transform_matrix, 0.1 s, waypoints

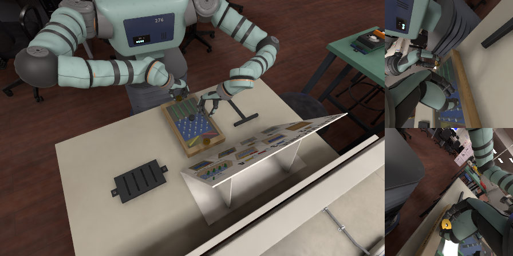R 334 42 49, -1 0 -100, -9 100 0, 17, tips 9 23 104, 20 51 105, 3 54 105. L 453 120 49, 29 -21 -93, 77 63 10, 13, tips 12 -26 105, 18 -52 105, 4 -52 105. Base. Camera 868 -126 653, -51 23 -83, 35 93 4
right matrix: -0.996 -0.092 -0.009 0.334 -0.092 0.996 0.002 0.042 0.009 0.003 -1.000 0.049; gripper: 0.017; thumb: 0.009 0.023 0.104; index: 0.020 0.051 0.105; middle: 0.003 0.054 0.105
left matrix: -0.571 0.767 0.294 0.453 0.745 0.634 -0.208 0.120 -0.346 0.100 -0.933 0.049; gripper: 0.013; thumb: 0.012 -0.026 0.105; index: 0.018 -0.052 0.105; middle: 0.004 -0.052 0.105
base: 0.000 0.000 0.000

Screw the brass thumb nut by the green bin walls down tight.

right matrix: -0.997 -0.083 -0.005 0.334 -0.083 0.997 0.000 0.042 0.005 0.001 -1.000 0.049; gripper: 0.002; thumb: 0.021 0.045 0.096; index: 0.017 0.037 0.099; middle: 0.004 0.044 0.101
left matrix: -0.570 0.765 0.300 0.453 0.745 0.635 -0.204 0.120 -0.346 0.107 -0.932 0.045; gripper: 0.016; thumb: 0.013 -0.026 0.104; index: 0.019 -0.059 0.107
